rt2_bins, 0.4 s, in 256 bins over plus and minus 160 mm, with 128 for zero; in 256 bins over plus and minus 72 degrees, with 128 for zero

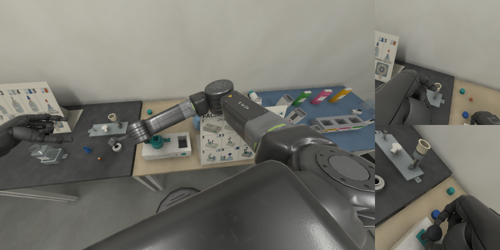R 443 49 127, 0 -1 -100, 100 3 0, 18, tips 16 24 124, 16 69 126, 7 45 63, -10 43 56, -22 41 51. L 404 238 369, 18 -69 -70, -97 -25 0, 54, tips 16 0 125, 15 -93 126, 6 -44 74, -10 -40 66, -22 -39 59. Base. Head -23 54. Camera 60 -26 691, 53 -23 -81, -39 -92 0

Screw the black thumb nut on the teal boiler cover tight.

0 127 128 127 128 129 205 209 128 128 128 128 128 128 127 127 134 128 127 132 128 127 131 128 128 128 128 128 128 111 128 128 128 128 128 128 128 128 128 128 128 128 128 128 128 128 128 128 128 128
